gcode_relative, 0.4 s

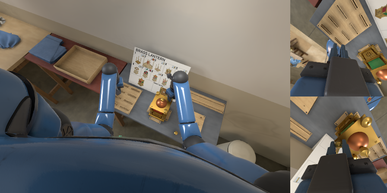R 488 -54 192, 0 0 -100, -71 70 0, 24. L 450 298 189, 0 0 -100, 42 -91 0, 13. Base. Camera 91 16 948, 43 12 -89, 26 -97 0

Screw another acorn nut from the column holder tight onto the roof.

T1 G91 G1 X-0.3 Y-0.1 Z-0.1 A0.0 B-0.1 C36.9 S39.3
